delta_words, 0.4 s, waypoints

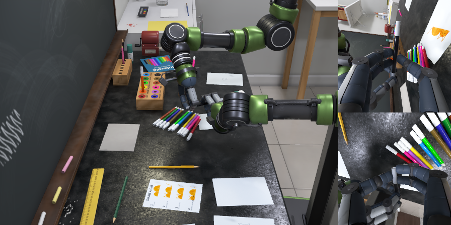R 62 642 1022, 16 97 -17, -27 21 94, 3, tips 0 -10 129, 12 9 130, -12 10 130. L 112 626 1032, -28 15 95, 10 99 -13, 5, tips 0 12 145, 12 -10 145, -12 -10 146. Base. Camera 734, -1 54 84, 100 2 0

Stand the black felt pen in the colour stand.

R right 0 close 2t500512492i500489494m500490494 L right 2 up 2 near 12 open 16t500508500i500492500m500491500 B500500500
